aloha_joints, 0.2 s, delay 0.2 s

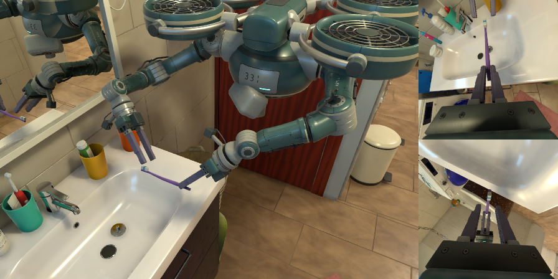R joints 37 52 -23 82 97 -77 -92, 422 -223 164, 31 67 -67, -91 0 -42, 34. L joints 88 17 -111 82 -91 21 -33, 435 -85 135, 31 -67 -67, -91 0 -42, 9. Torso joints 607. Camera 922 266 778, -68 -37 -63, -48 88 -1
[1.533, 0.296, -1.930, 1.439, -1.585, 0.364, -0.571, 0.12, 0.645, 0.913, -0.393, 1.437, 1.692, -1.347, -1.603, 0.42, 0.607]

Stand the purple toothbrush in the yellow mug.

[1.533, 0.296, -1.930, 1.439, -1.586, 0.365, -0.568, 0.08, 0.645, 0.866, -0.422, 1.425, 1.651, -1.312, -1.600, 0.42, 0.607]
